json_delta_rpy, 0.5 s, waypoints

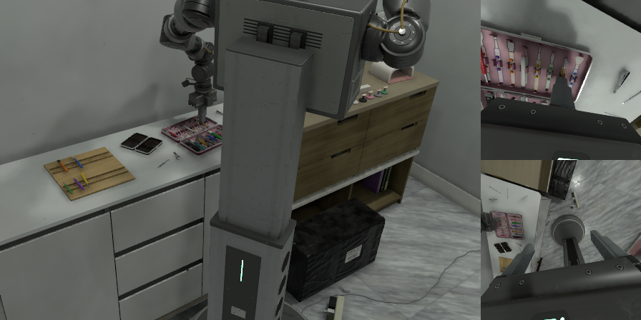R 456 14 1273, 0 0 -100, 0 -100 0, 110. L 499 478 801, 0 0 -100, 93 -36 0, 0. Base. Camera -1187 -377 1828, 78 31 -54, 41 -91 6

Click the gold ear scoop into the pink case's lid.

{"right": {"position": {"x": 0.2, "y": 0.2, "z": -0.1}}, "left": {"position": {"x": 0.3, "y": 0.5, "z": -13.5}, "rotation": {"roll": 0.1, "pitch": 0.0, "yaw": 0.0}}, "base": {"forward": 0.1, "left": 0.1, "turn_left": 0.0}}
